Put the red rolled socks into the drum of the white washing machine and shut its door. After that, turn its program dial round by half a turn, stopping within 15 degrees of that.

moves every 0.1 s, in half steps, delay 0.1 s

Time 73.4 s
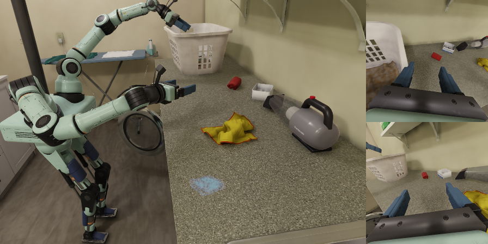C528 R499576469566509574575500434092e389591416 L506538603581556480476501403063e387529610

L475500561501506507500
L487500531
L495500511
hold
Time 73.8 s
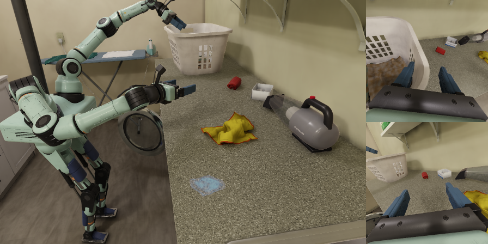C528 R499576469566509574575500434092e389591416 L500538616577560477471500404063e388532612

L501502503
hold
hold
L510514491499498497492
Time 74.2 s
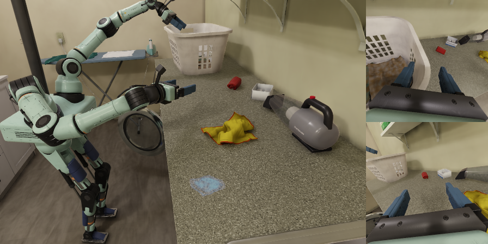C528 R499576469566509574575500434092e389591416 L500538616577560477471500404063e389533612

L520528484496498494489
L522540483497498492500
L516542487
L507542494
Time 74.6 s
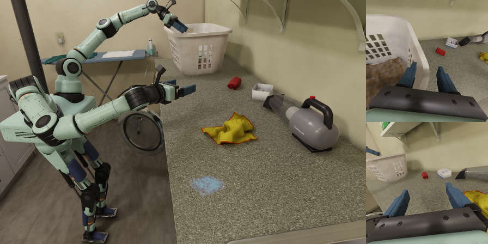C528 R499576469566509574575500434092e389591416 L504544614579557477472500404052e387534615

L502540496
L500528500
hold
hold
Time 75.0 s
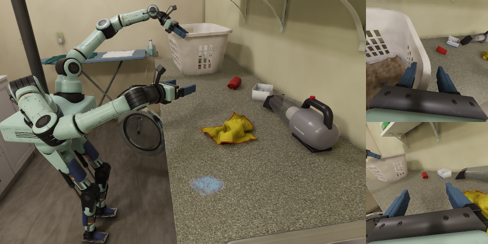C528 R499576469566509574575500434092e389591416 L504550613579557477472500404052e385535617

L500500500500500500460
L500500500500500500460
L499500497498500499465
hold
